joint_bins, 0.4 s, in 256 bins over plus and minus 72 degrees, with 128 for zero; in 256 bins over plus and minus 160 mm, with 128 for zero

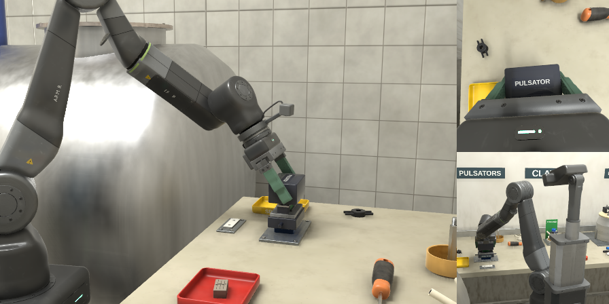R joints -32 29 98 -41 33 -109, 592 179 91, 55 -7 -83, -14 -99 0, 95. Torso joints 318. Camera 661 -903 367, -18 97 -18, 98 18 0

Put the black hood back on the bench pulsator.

128 129 130 125 126 131 198 128
